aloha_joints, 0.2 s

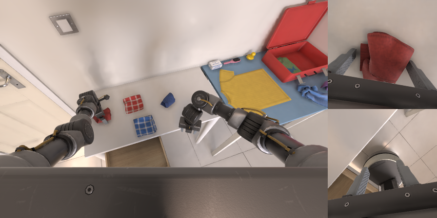R joints 38 15 -64 73 -84 -51 -30, 426 -144 832, -2 -6 -100, -25 -97 7, 60. L joints 32 8 17 35 6 -67 -82, 556 404 774, 0 -1 -100, -85 -52 0, 109. Torso joints 944. Base. Head 0 60. Camera 117 0 1623, 50 0 -87, 0 -100 0
[0.565, 0.133, 0.291, 0.603, 0.106, -1.176, -1.437, 0.99, 0.668, 0.261, -1.117, 1.282, -1.460, -0.884, -0.532, 0.54, 0.944, 0.000, 0.000, 0.000, 0.000, 1.046]

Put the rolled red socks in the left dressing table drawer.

[0.573, 0.136, 0.291, 0.577, 0.103, -1.158, -1.434, 0.99, 0.668, 0.261, -1.117, 1.282, -1.460, -0.884, -0.532, 0.54, 0.944, 0.000, 0.000, 0.000, 0.000, 1.046]
